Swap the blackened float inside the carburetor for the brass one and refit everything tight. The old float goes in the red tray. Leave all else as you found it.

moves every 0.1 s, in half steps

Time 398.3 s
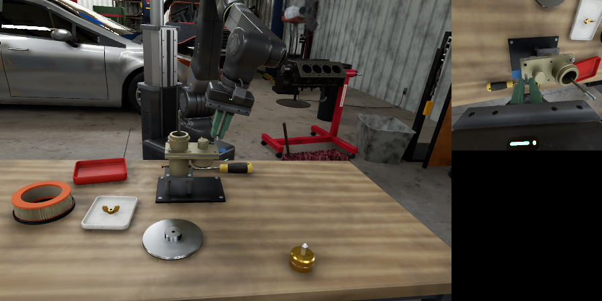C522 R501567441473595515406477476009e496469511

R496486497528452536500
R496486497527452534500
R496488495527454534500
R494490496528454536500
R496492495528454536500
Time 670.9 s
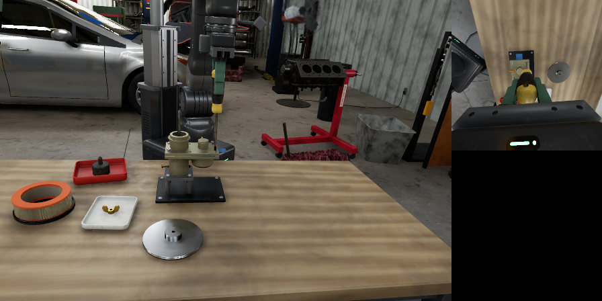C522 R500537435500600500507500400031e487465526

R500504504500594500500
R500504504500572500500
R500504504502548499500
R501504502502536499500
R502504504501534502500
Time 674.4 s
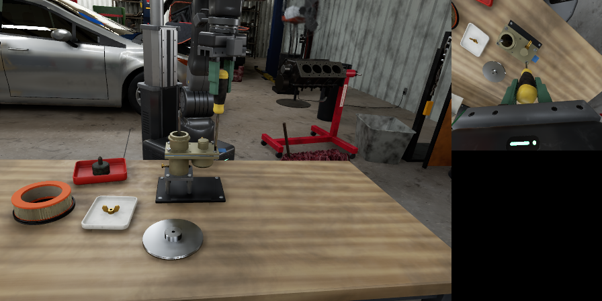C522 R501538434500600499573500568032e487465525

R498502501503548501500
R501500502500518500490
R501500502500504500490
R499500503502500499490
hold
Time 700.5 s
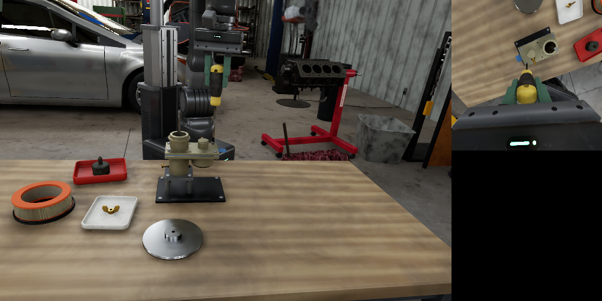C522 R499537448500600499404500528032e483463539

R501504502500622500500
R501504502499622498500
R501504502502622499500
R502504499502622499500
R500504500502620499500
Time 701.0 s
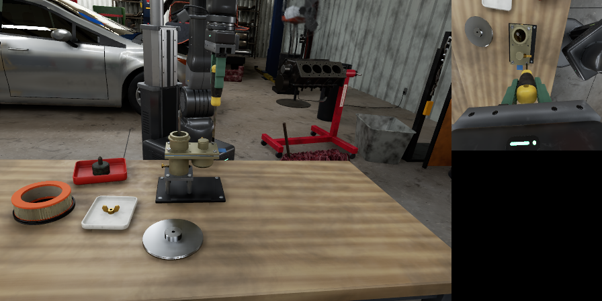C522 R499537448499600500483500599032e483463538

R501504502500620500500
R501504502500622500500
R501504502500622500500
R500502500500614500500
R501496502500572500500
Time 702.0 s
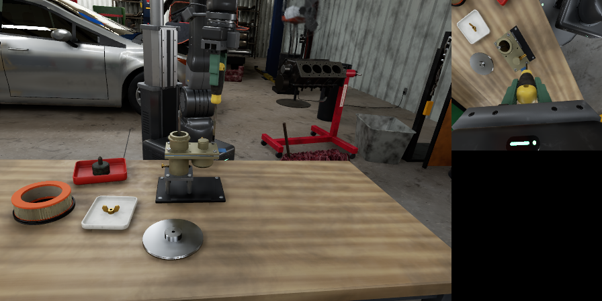C522 R499535448499600500524500597031e483463538

R501500502502380499500
R499500503502380499500
R499498503500380500500
R499498503500380500500
R501500502500380500500
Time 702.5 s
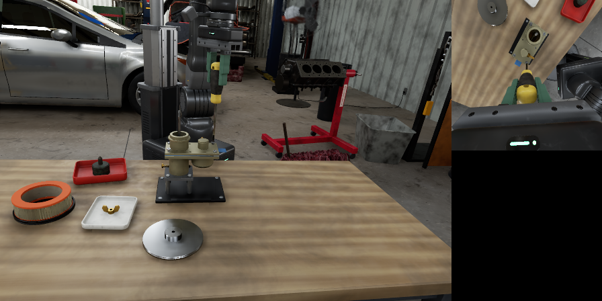C522 R499535449500600500423500564031e482463539

R500500500500380500500
R501498502500380500500
R499498503500380500500
R499498503500380500500
R498500501500380500500
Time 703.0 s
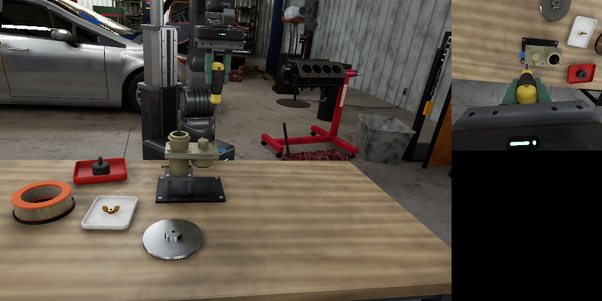C522 R499535449500600500405500470031e482463539

R500500500500380500500
R500498500500380500500
R501498502500380500500
R501500502500380500500
R500500500500380500500
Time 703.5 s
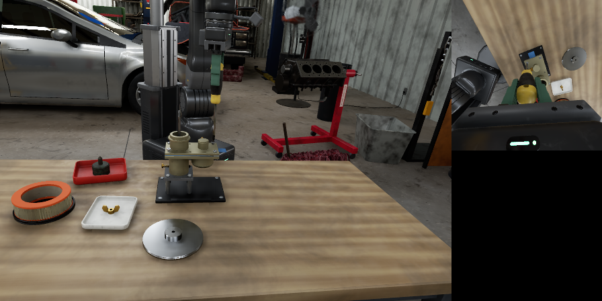C522 R499535449500600500496500400031e483463539

R500498500500380500500
R500498500500380500500
R501498502500388500500
R501500502500430500500
R500500500497474499500
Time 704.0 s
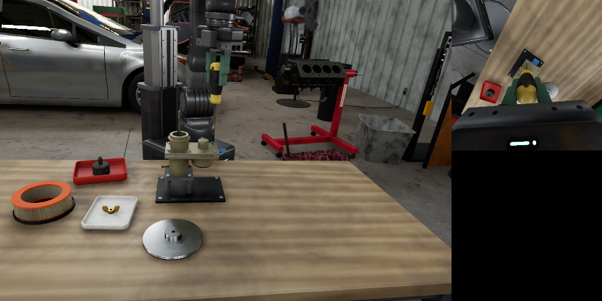C522 R499535448500600501574500433031e483463538

R500498500
R499498503500500500500
hold
hold
hold
R501502502
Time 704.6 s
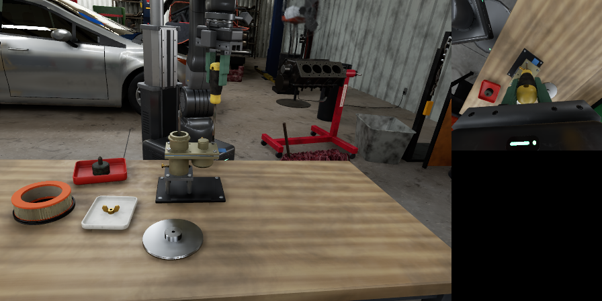C522 R499535448500600500574500433031e483463538

R501508502
R499512503500508500500
R499510503500550500500
R499506503500594500500
R501504502502616499500
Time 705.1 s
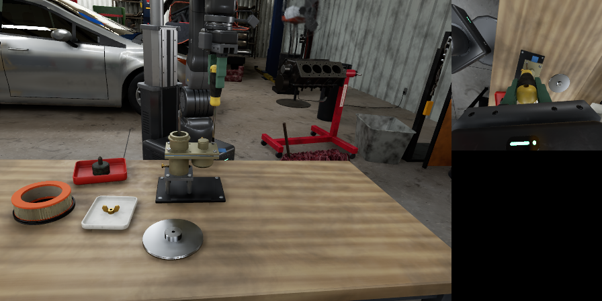C522 R499537449501600499537499407031e482463539

R501504502503620501500
R502504504503620501500
R502504504500620500500
R502504504502622499500
R502504504502622499500
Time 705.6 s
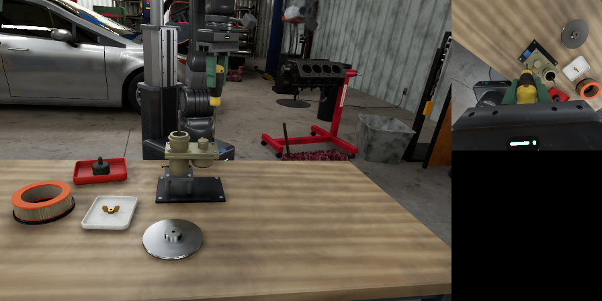C522 R499537449500600499441499419031e482463539

R502504504502622499500
R502504504502620499500
R503504501502620499500
R503504501504616498500
R503504501502588499500
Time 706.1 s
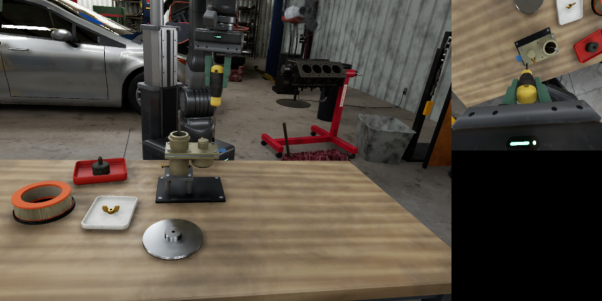C522 R499537449500600499403500524031e482463539

R502504504502558499500
R502504504502544499500
R501504502502542499500
R501504502502540499500
R501504502502544499500
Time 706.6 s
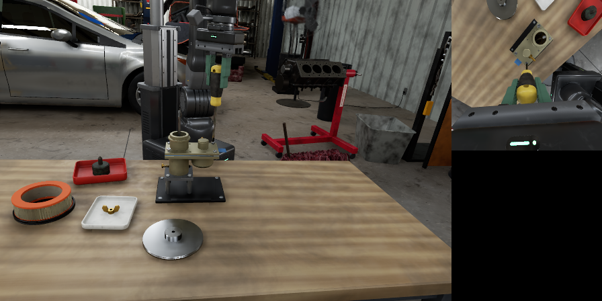C522 R499537449499600499420500561031e483463539

R503504501502574499500
R503504501502604499500
R501504502501618497500
R501504502499620498500
R500504500500620500500
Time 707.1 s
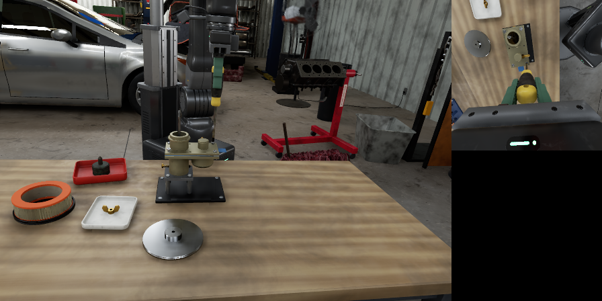C522 R499537449500600499494501600031e483463539

R500504500502620499500
R500504500502622499500
R501504502500614500500
R501496502500572500500
R501490502500518500500
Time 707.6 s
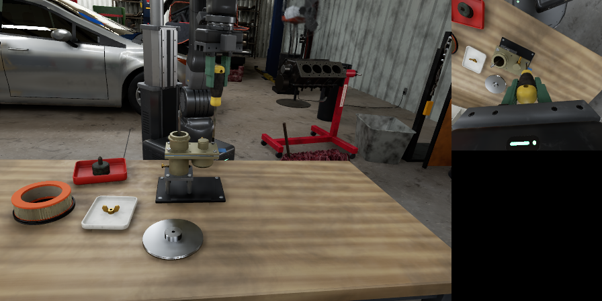C522 R499536448500600500580500561031e483463538

R501488502500456500500
R501494502500406500500
R501498502500384500500
R501500502502382499500
R501498502500380500500
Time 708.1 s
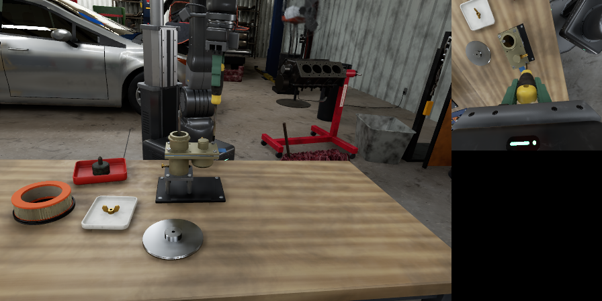C522 R499535448500600500502500600031e483463538

R501498502500380500500
R502498504500380500500
R502500504500380500500
R499500503500380500500
R499500503500380500500
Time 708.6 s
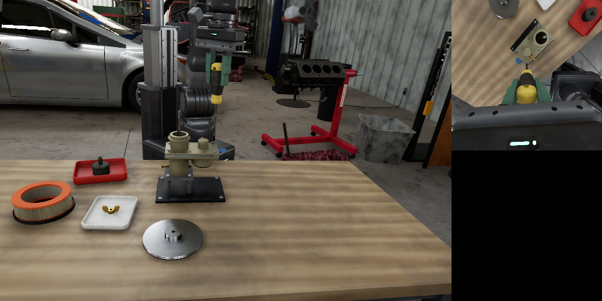C522 R499535449500600500411500546031e482463539

R499498503500380500500
R499498503500380500500
R498498501500380500500
R498500501500380500500
R498500501500380500500
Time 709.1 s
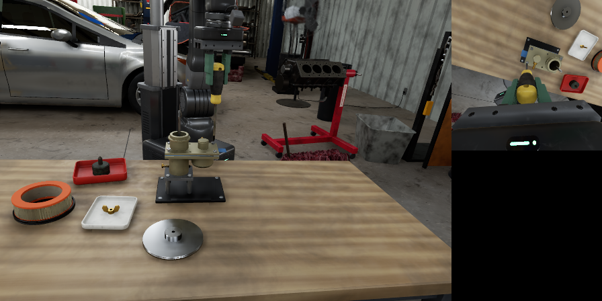C522 R499535449501600500420501440031e482463539

R499498503500386500500
R501498502498412501500
R500498500498442501500
R500500500500458500500
R500500500500460500500
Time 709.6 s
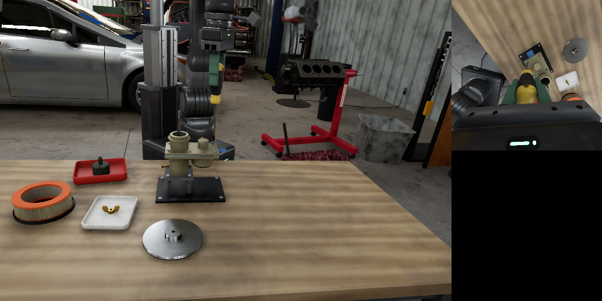C522 R499535449500600500470500405031e482463539

R501500502500460500500
R501498502500460500500
R500498500500462500500
R500498500500462500500
R499500503500460500500
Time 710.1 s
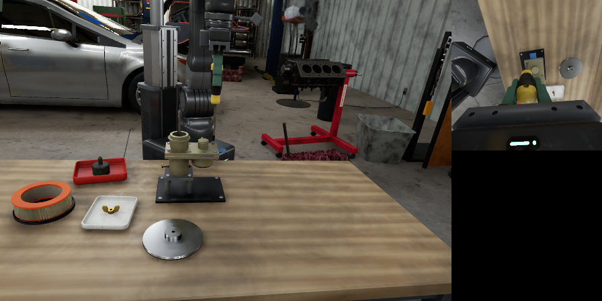C522 R499535449500600500510500400031e483463539

R499500503500460500500
R500498500500460500500
R500498500500456500500
R500498500500428500500
R501498502500406500500
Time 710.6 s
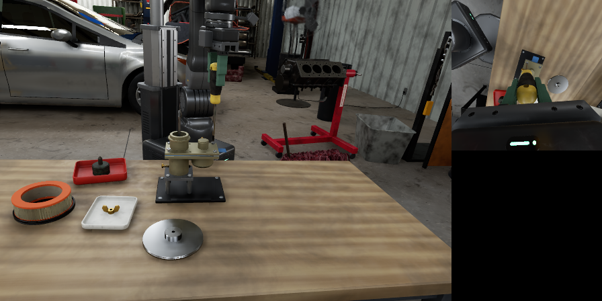C522 R499535449500600501559500419031e483463538

R501500502500434500500
R500500500498474501500
hold
R501498502
hold
R501500502
R502502499
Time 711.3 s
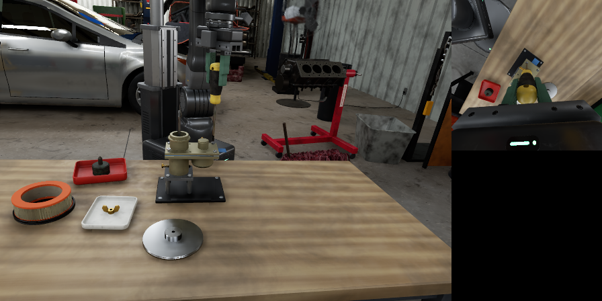C522 R499535448500600500574500433031e483463539

R502508499
R500512500500508500500
R499508503500550500500
R499504503500594500500
R499504503500616500500
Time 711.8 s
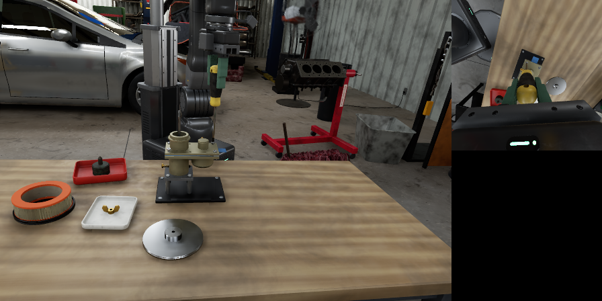C522 R499537448500600500547500412031e483463538

R501504502502620499500
R501504502502622499500
R502504504500622500500
R502504504500622500500
R502504504502622499500
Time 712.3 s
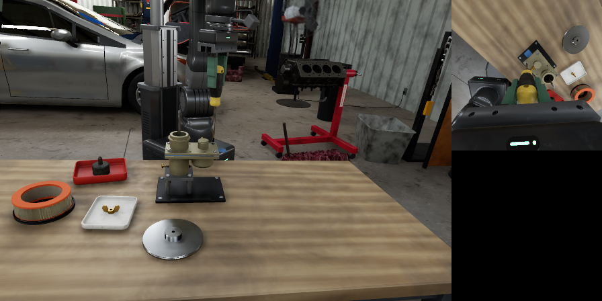C522 R499537449500600499451499413031e482463539

R501504502502622499500
R502504504502620499500
R502504504502620499500
R502504504502622499500
R503504501502622499500
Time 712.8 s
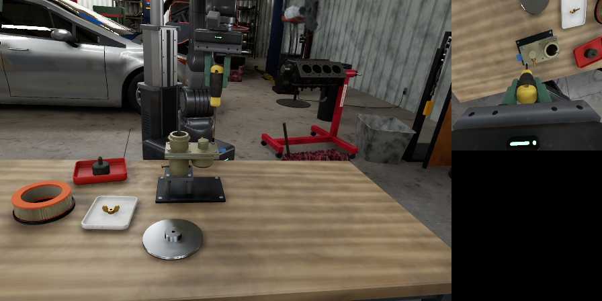C522 R499537449500600499402500517031e482463539

R503504501502622499500
R503504501502622499500
R503504501500620500500
R503504501500620500500
R501504502499622498500
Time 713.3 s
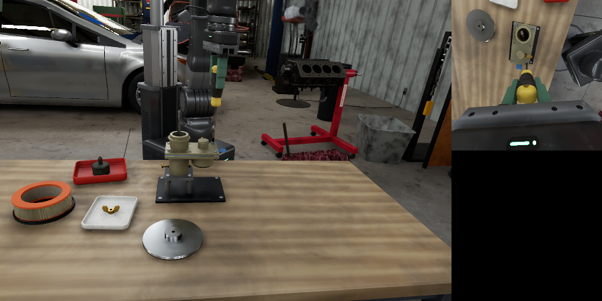C522 R499537449499600499462500592031e483463538

R501504502501622497500
R500504500502622499500
R502504499502620499500
R501502502500612500500
R501496502500572500500
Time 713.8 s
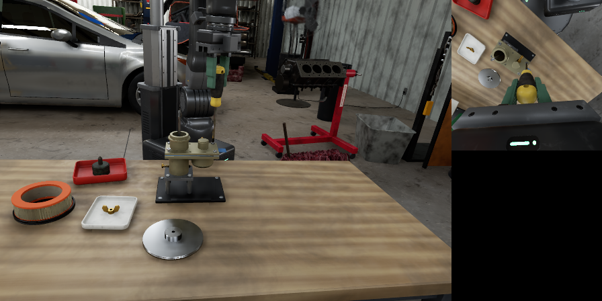C522 R499537448500600500572500569031e483463538

R501488502500520500500
R501488502502456499500
R501494502500406500500
R501498502500384500500
R502498504500382500500
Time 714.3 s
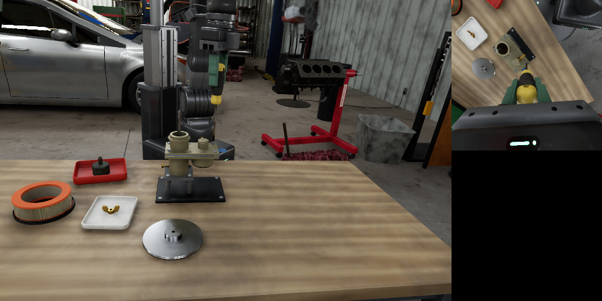C522 R499535448499600500535500594031e483463538

R500500504500380500500
R499500503500380500500
R499498503500380500500
R501498502502380499500
R499500503502380499500
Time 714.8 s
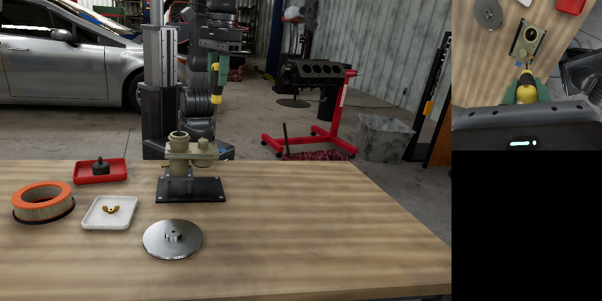C522 R499535449500600500440500580031e482463539

R498500501500380500500
R498498501500380500500
R499498503500380500500
R498500501500380500500
R498500501500380500500
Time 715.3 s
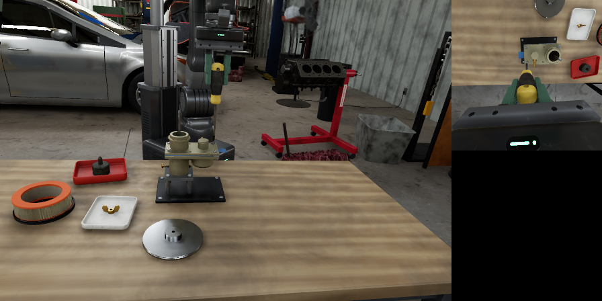C522 R499536449500600500405500470031e482463539

R500498500500380500500
R500498500500380500500
R500498500500380500500
R500500500500380500500
R500500500500380500500
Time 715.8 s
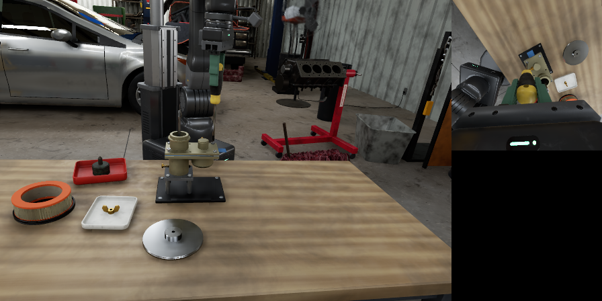C522 R499535449500600501485501401031e483463538

R502500499500380500500
R502498499499380498500
R501498502499388498500
R501498502500430500500
R501498502498474501500
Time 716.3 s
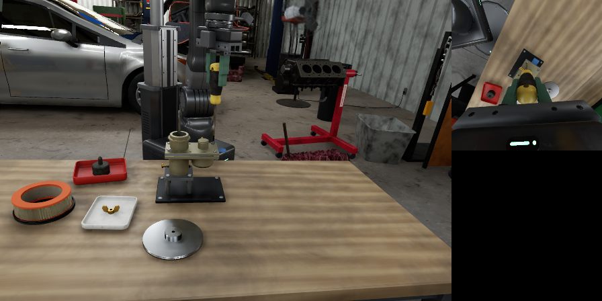C522 R499536448500600500571500429031e483463538

hold
R499498503500500500500
hold
R500500500
R500502500
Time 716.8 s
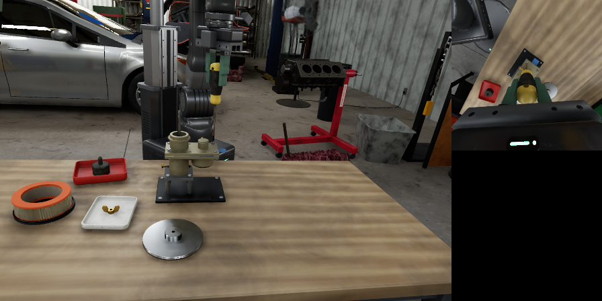C522 R499535448500600500574500433031e483463538

R500504500
R501508502
R501512502500508500500
R501508502500548500500
R499504503500594500500
